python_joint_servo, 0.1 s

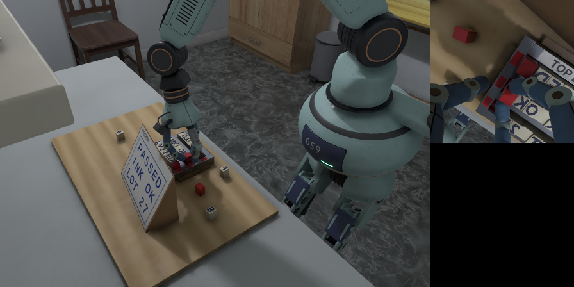R joints 27 33 111 27 39 40, 395 -148 863, 0 26 -97, 1 -97 -26, 25, tips 0 -25 146, 15 9 147, -16 10 147. Torso joints 281. Base. Camera 723 435 1429, -45 -64 -62, -82 58 0
arm.servo_j([0.468, 0.580, 1.938, 0.466, 0.683, 0.700])
arm.gripper.move(0.025)
arm.move_thumb(0.000, -0.025, 0.146)
arm.move_index(0.015, 0.009, 0.147)
arm.move_middle(-0.016, 0.010, 0.147)
torso.move(0.281)
base.move(0.000, 0.000, 0.000)

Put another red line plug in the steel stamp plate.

arm.servo_j([0.466, 0.589, 1.936, 0.471, 0.675, 0.697])
arm.gripper.move(0.011)
arm.move_index(0.008, 0.009, 0.144)
arm.move_middle(-0.009, 0.009, 0.145)
